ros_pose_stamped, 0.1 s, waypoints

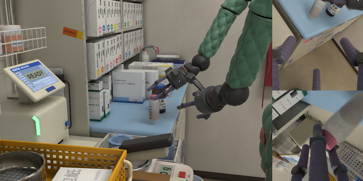R 590 -258 135, 78 32 -53, -49 -20 -85, 40. L 419 -57 154, 51 -74 -43, -21 -59 78, 80. Camera 368 982 473, 22 -94 -25, -97 -23 -1
right_pose: {position: {x: 0.5903, y: -0.2578, z: 0.1354}, orientation: {x: -0.728, y: 0.485, z: -0.269, w: 0.403}}
right_gripper: {position: 0.0395}
left_pose: {position: {x: 0.4190, y: -0.0569, z: 0.1542}, orientation: {x: 0.844, y: 0.031, z: 0.288, w: 0.452}}
left_gripper: {position: 0.0797}

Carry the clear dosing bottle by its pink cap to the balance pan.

right_pose: {position: {x: 0.5901, y: -0.2574, z: 0.1935}, orientation: {x: -0.729, y: 0.482, z: -0.267, w: 0.406}}
right_gripper: {position: 0.0004}
left_pose: {position: {x: 0.3984, y: 0.0082, z: 0.1759}, orientation: {x: 0.852, y: 0.032, z: 0.280, w: 0.442}}
left_gripper: {position: 0.0829}
